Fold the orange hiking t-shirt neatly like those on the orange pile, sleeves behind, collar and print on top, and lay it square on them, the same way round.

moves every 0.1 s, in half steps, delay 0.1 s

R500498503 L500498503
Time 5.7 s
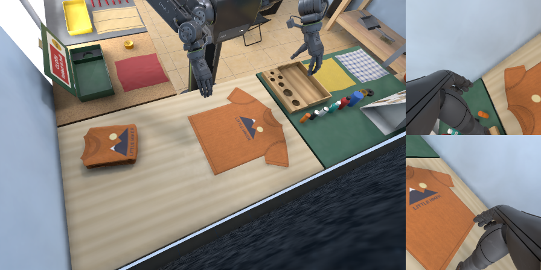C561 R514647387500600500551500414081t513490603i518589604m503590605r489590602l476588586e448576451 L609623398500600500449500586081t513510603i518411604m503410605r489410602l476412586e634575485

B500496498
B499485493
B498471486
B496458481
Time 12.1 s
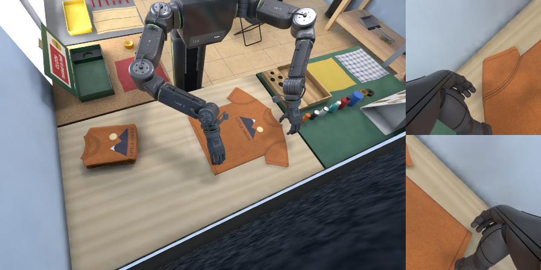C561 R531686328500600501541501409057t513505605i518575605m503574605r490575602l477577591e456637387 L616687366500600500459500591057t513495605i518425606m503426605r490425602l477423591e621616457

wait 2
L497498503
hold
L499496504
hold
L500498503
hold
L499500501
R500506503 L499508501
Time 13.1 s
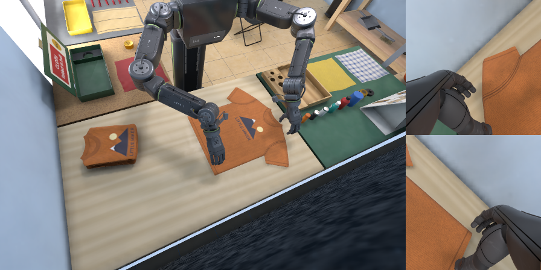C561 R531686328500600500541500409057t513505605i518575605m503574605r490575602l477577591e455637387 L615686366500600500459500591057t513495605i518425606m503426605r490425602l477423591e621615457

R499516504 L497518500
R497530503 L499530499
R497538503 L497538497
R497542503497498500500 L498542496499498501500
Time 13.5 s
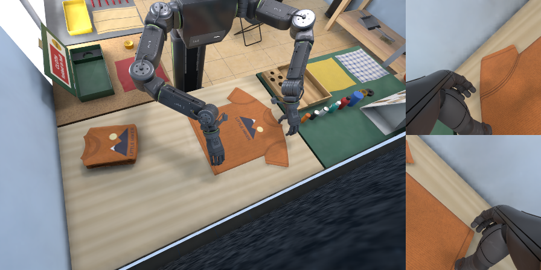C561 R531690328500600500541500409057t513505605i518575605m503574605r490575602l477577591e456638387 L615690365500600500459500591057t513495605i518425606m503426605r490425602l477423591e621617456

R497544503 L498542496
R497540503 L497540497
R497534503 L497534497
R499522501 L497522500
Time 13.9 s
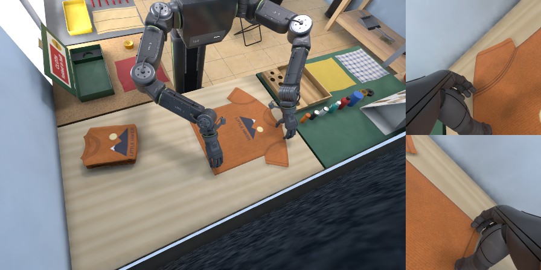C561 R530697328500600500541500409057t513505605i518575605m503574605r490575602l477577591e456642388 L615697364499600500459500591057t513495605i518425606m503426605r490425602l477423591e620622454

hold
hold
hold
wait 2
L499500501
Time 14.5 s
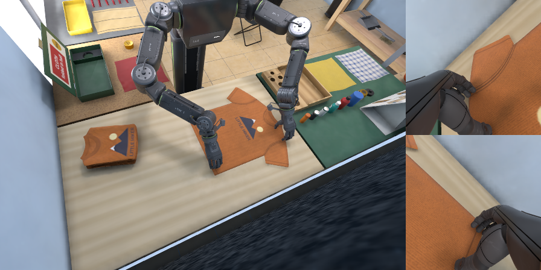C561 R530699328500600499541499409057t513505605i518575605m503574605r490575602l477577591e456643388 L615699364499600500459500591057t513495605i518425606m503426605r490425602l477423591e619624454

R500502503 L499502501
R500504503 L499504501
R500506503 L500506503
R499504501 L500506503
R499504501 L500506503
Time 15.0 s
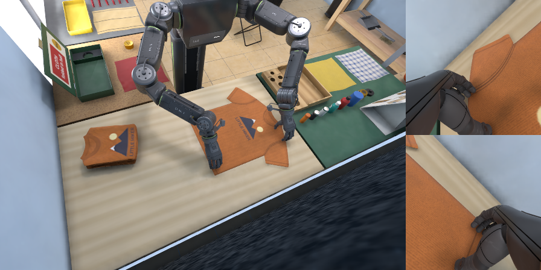C561 R530700328500600499541500409057t513505605i518575605m503574605r490575602l477577591e456644388 L615700364499600500459500591057t513495605i518425606m503426605r490425602l477423591e619624453

R499504501 L499506501
R500506503 L499506501
R500506503 L499506501
L500508503
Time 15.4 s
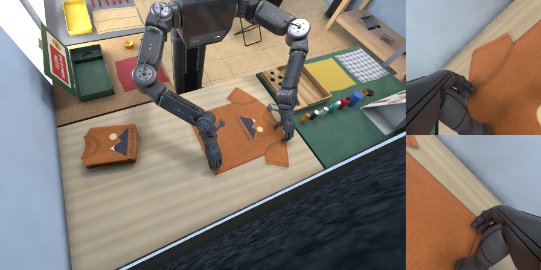C561 R530701328500600499541500409057t513505605i518575605m503574605r490575602l477577591e456644389 L615701364499600500459500591058t513496605i518425606m503426605r490425602l477423591e619625453

Lm500499500
hold
Rt500499500
hold
hold
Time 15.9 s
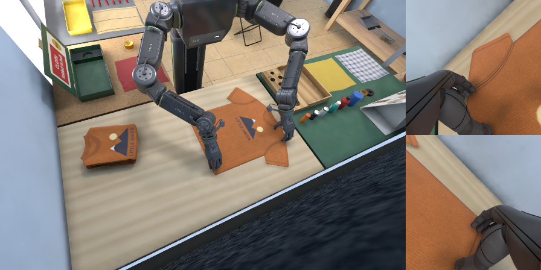C561 R530701328500600499541499409058t513504604i518575605m503575605r490575602l477577591e457645389 L615701364499600499459500591058t513496605i518425605m503426605r490425602l477423591e619625453

Rt500499499
R499504501
Lt500500499m500499501
hold
R499504501
R499506501
Lm500498501
Rt499499501 Lt500500501
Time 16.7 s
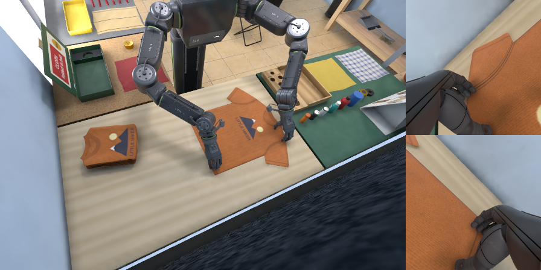C561 R530702328500600499542499409058t513504604i518575605m503575605r490575602l477577591e457645389 L615701364500600499459501591058t513496604i518425605m503426605r490425602l477423591e619625453

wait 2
Li500500499
Ri500499500
Rt499500500i500497500m500498500r500498500l500498501 Lt500498500i500502500m500501500r500502500l500502501
Rt500503500i500495500m500495500r500495500l500495501 Lt500496500i500507501m500505500r500505500l500505501
Ri500495500 L500506503
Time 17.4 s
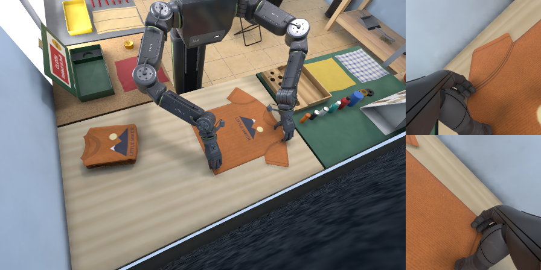C561 R530701328500600499541499409057t513505605i518574605m503574605r490575602l477576591e457645389 L615701364500600499459501591058t513496605i518426605m503426605r490425602l477424591e619625453

R499504501t500504500i500495500m500495500r500495500l500496500 Lt500495500m500505500r500505500l500504500
Ri500495500m500495500r500495500l500497499 Li500505500m500505500r500505500l500503499
Rt500504500i500495500m500495500r500495500l500497499 Lt500495500m500505500r500505500l500503499
Rt500504500i500495500m500495500r500495500l500496500 Lt500495500m500505500r500505500l500504500
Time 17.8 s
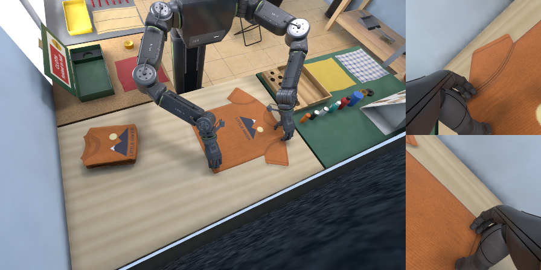C561 R530701328500600499541500409051t513506605i518569605m503569605r490568602l477570592e457645389 L615701364499600499459501591051t513494604i518431606m504431605r490432602l477430592e619625453

Rt500504500i500495500m500495500r500495500l500494500 Lt500495500i500505500m500505500r500505500l500506500
Rt500505500i500495500m500496500r500495500l500494500 L499504501t500495500i500505500m500505500r500505500l500506500
Ri500495500m500496500r500495500l500495500 Lt500495500i500505500m500505500r500505500l500505500
Rt500505500i500495500m500496500r500495500l500495500 L499506501t500495500i500506500m500505500r500505500l500505500
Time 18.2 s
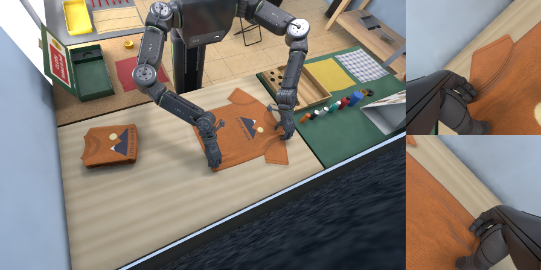C561 R530701328500600499541499409045t513507605i518565605m503564605r490563602l477564592e457645389 L615701364499600499459500591044t513491604i518434606m504436605r490437602l477436592e619625453

Rt500505500i500495500m500496500r500495500l500495500 Lt500495500i500506500m500505500r500505500l500505500
Rt500506500i500495500m500496500r500495500l500495500 Lt500495500i500506500m500505500r500505500l500505500
Rt500506500i500495500m500496501r500495500l500495500 L500506503t500494500i500506500m500505500r500505500l500505500
Rt500506500i500495500m500496501r500495500l500495500 Lt500494500i500507500m500505500r500505500l500505500
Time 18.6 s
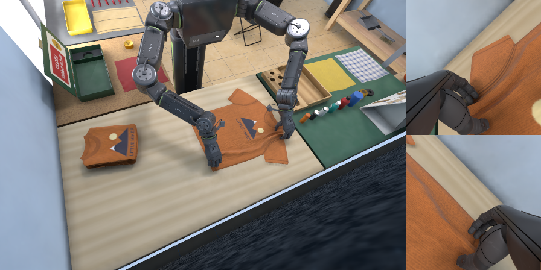C561 R530701328500600499541499409036t512511605i518559605m503558605r490556602l477557592e457645389 L615701364499600499459500591033t512487605i518440606m504443605r490444602l477443592e619625453

R500506500t500507500i500494500m500495500r500495500l500495500 Lt500494500i500507500m500505500r500505500l500505500
Rt500507500i500494500m500495500r500495500l500495500 L500506503t500494500i500507500m500505500r500505500l500505500
Rt500507500i500494500m500495500r500495500l500495500 Lt500493500i500507499m500505500r500505500l500505500
R499504501t500507500i500494500m500495500r500494500l500495500 Lt500493500i500508499m500505500r500505500l500505500
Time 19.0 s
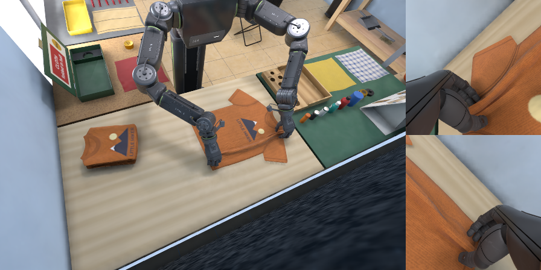C561 R530701328500600499541499409025t512516605i518553606m503553605r490550602l476551592e457645389 L615701364499600499459500591022t513482605i518447606m504449605r490450602l477449592e619625453

Rt500508500i500494500m500495500r500494500l501495500 Lt500493500i500507500m500505500r500506500l500505500
R499506501t500509500i500493500m500495500r500494500l501495500 Lt500492500i500505500m500505500r500506500l500505500
Rt500509499i500493499m500495500r500494500l500495500 Lt500491499i500506499m500505500r500506500l501505500
Rt500509499i500492498m500495500l500495500 Lt500491499i500507498m500505500r500505500l501505500
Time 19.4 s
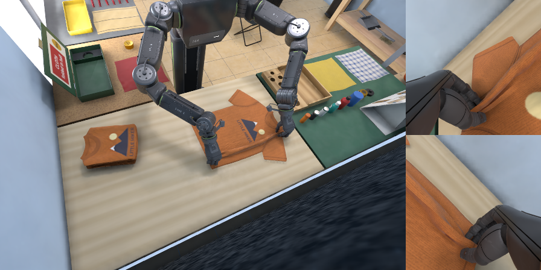C561 R530701328500600499541499409012t512522605i518546606m503547605r490543603l477545592e457645389 L615701364499600500459500591010t513477605i518455606m504455605r490457603l476455592e619625453

Rt500509499m500495500 L501506501t500496499m500506500
R499504501t501506500m500495500 Lt501491498i500503499m500502499
Rt501508498m500498499 Lt502478492i499509496m500505497
Rt503522492i498489495m500494497 Lt504466485i498515493m501507495
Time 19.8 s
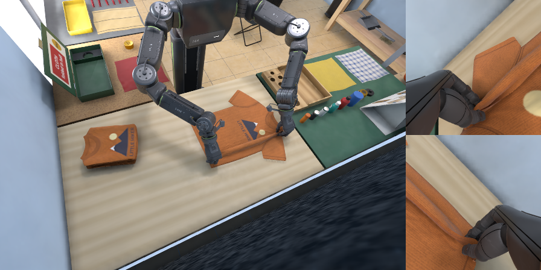C561 R530701328500600499541499409003t512527605i518541605m503542606r490539603l477540592e457645389 L615701364499600500459500591004t512475605i518458605m504459606r489462603l477460592e619625453

Rt504533484i497482491m501491495 Lt505463481i497518491m501509494
Rt505536481i497480489m501489494
hold
R500506500
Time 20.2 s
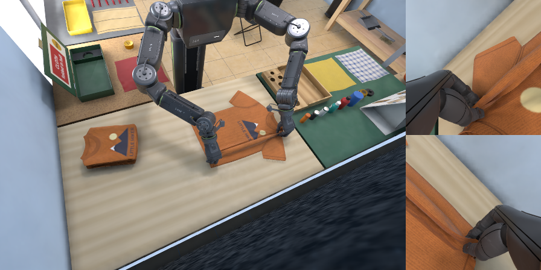C561 R530701328500600499541499409000t512529605i518541605m505542606r490539603l477540592e457645389 L615701364499600500459500591001t513471605i518458606m506458605r489462603l477460592e619625453

Ri497481490
hold
hold
L499506501
hold
hold
R499504501
hold
R499506501
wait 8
R499504501
hold
R500506500
hold
hold
hold
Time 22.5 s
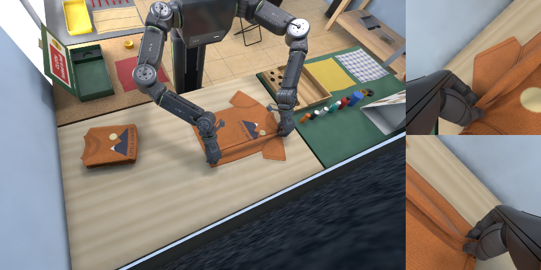C561 R530701328500600499541499409000t513529605i518541605m504542606r490539603l477540592e457645389 L615701364499600499459500591001t513471605i518457606m506458605r489462603l477460592e619625453

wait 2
R499496501 L500496500
R500486500499500499500 L500486500499500499500
R500474497 L501474499
R499462499497500497500 L500464500497500497500
R500454500 L500454500497500497500i497520490
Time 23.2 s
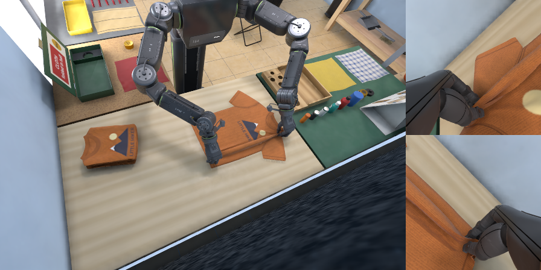C561 R531700328500600499541499409000t513529605i518541605m504542606r490539603l477540592e456644389 L615700364500600499459501591001t513471605i518457606m506457605r489462603l477460592e619624453

R500450500496500499500 L500450500496500499500
R500446497496502499500 L501448499496500499500
R500444497496502499500 L501446499496500499500m498511495
R500442497496500499500 L501442499497500497500e500470506
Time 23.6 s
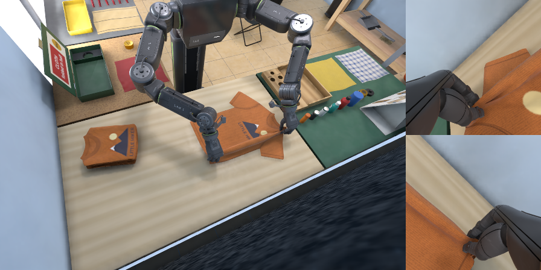C561 R531692327501600497541497409000t513529605i518541605m504542606r490539603l477540592e455641388 L615692363501600497459503591001t513471604i518457606m506457605r489462603l477460592e620621455

R501442499496500499500 L501440499497500497500e500468508
R500440497497500497500 L501440499496502496500e500472506
R501442499497500497500 L501442499e499472504
R501444496494500497500 L501446499496500499500
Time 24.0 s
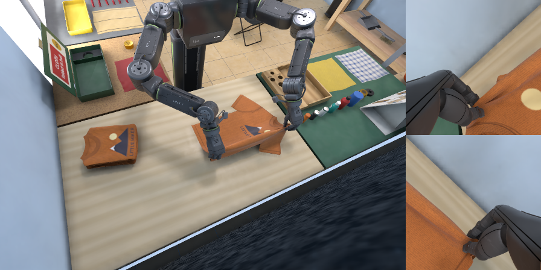C561 R531682326502600495541494409000t513529605i518541605m504542606r490539603l477540592e454638388 L616682362503600495459506591001t513471605i518457606m507458606r490462603l477460592e621615457

R500448497 L501448499496500499500
R500450497496500499500 L501452499496500499500
R501454499497500497500 L501456499496500499500
R500460500 L500460500
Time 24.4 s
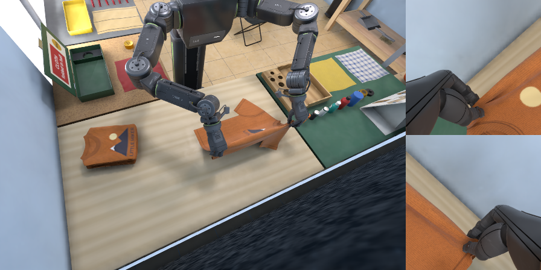C561 R531674325503600492541492409000t513529605i518541605m504542606r490539603l477540592e453634387 L616675362504600493459508591001t513471605i518457606m507458606r490462603l477460592e621611458

R500466500 L501466501497500497500
R500478500497500500500 L500478503
Re504490498
hold
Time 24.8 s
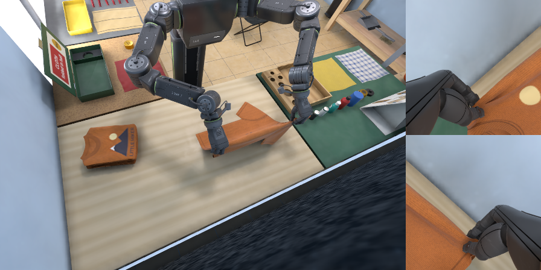C561 R531668325504600491541490409000t513529605i518541605m504542606r490539603l477540592e453632387 L616668361505599491459510591001t513471605i518457606m507458606r490462603l477460592e621609459

R499498501500500500500
hold
hold
hold
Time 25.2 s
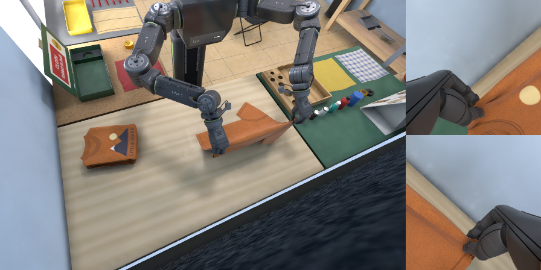C561 R532667325504599491541490409000t513529605i518541605m504542606r490539603l477540592e453631387 L616668361505599491459510591001t513471605i518457606m507458606r490462603l477460592e621609459

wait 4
R501490499499500499500 L501490499
R503480494496500499500 L504480493496500499500
R505472489494500497500 L505470489
R507468484494500497500 L508466486493500499500
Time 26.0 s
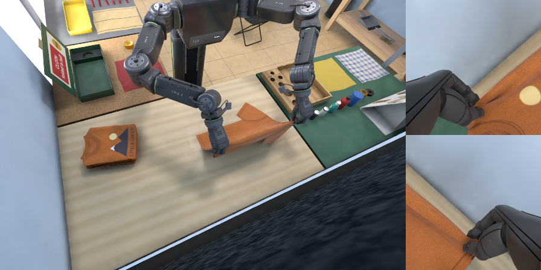C561 R532666324505599490540489409000t513529605i518541605m504542606r490539603l477540592e454631387 L617666360505599490460511591001t513471605i518457606m507458606r490462603l477460592e621609459

R508462483493500496500 L508462483491500497500
R509458481491500497500 L508460483493500496500
R508456480490500496500 L509458481493500496500e487486490
R509454479490500496500 L511454480490500496500
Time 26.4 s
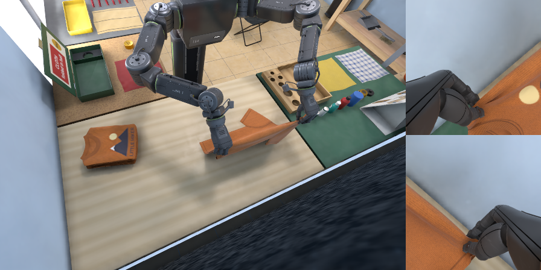C561 R534660320507599486540484410000t513529605i518541605m504542606r490539603l477540592e455629386 L618660357507599486460516590001t513471605i518457606m507458606r490462603l477460592e621607459

R509450476490500496500 L511450477490500496500
R512448476490500496500 L511448477489500495500
R513444474490500496500 L512446476490500496500
R512444473489500495500 L512444476489500495500
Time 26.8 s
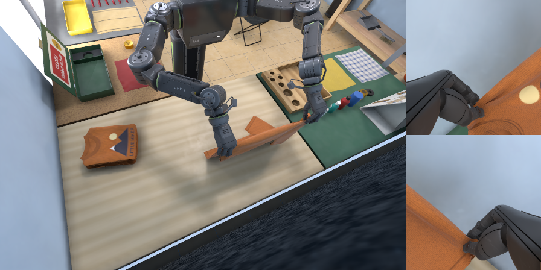C561 R536651316509598480540478411000t513530605i518541605m504542606r490539603l477540592e458626386 L620652353509598480460522589001t513471605i518457606m507458606r490462603l477460592e619605457

R512442473489500495500 L512442473489500495500
R512442473489500495500 L512442473489500495500
R512442473489500495500 L512442473489500495500
R512442473489500495500 L513442474489500495500
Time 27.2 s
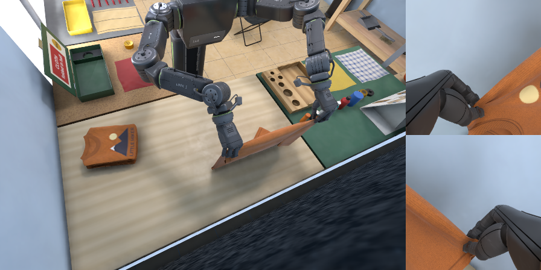C561 R538642310512596475539472412000t513530605i518541605m504542606r490539603l477540592e463623386 L622642348512596474461528588001t513471605i518457606m507457606r490462603l477460592e616604456

R512442473489500495500 L513442474489500495500
R512442473489500495500 L512442476487500496500e475490479
R512442473489500495500 L511444474489500495500
R511446474487500496500 L512444476489498495500
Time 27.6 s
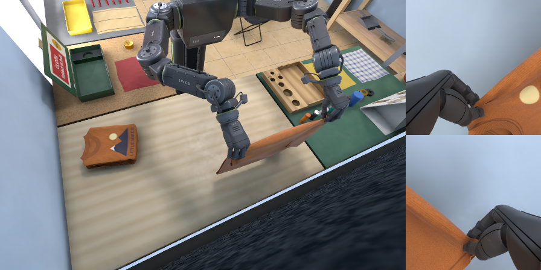C561 R540632305515594469538466414000t513530605i518541605m504542606r490539603l477540592e468619386 L625633342514594468462535586001t513471604i518457606m507457606r490462603l477460592e613602453

R511448477489500497500 L511448477490498496500
R509450476490502496500 L512450478490500496500
R509452479490500496500i497480489 L511454480490500496500
R509454481490500496500 L509456481490500496500
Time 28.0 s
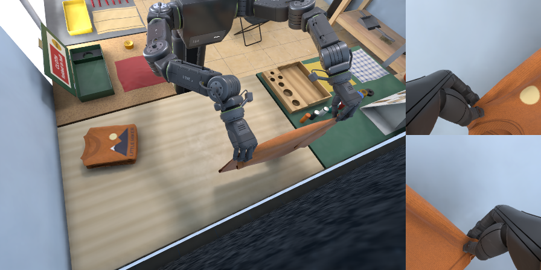C561 R542624300517592464537460416000t513530605i518541605m504542606r490539603l477540592e474616387 L627624338516592463462540584001t513471604i518457606m507457606r490462603l477460592e609601449

R508460483490500496500 L508460483491500497500
R507462484 L505462486493500496500
R505466486493500496500 L507466487493500496500
R505470489494500497500 L504472490
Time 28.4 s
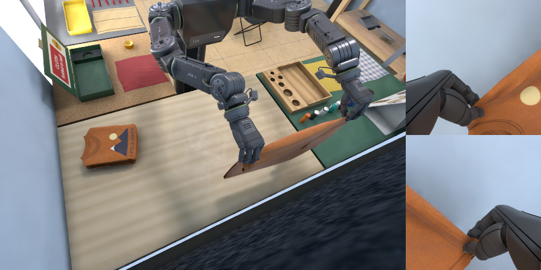C561 R544617296519589459537455418000t513530605i518541605m504542606r490539603l477540592e480612388 L629617334518589459463545582001t513471604i518457606m507457606r490462603l477460592e604602446

L504482496496500499500
L500490500
R499496504
hold
